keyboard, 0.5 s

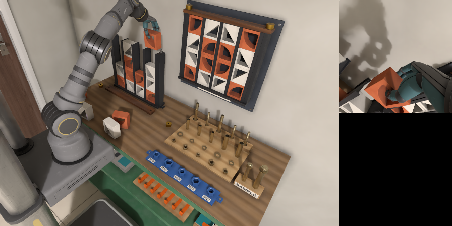R -71 396 1098, 13 99 7, 66 -14 74, 22, tips 12 21 104, 18 57 105, 3 54 105. Base. Camera 1599, 3 63 78, 100 -4 0

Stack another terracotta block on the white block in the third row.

> a2 f20 k2 j1 x15
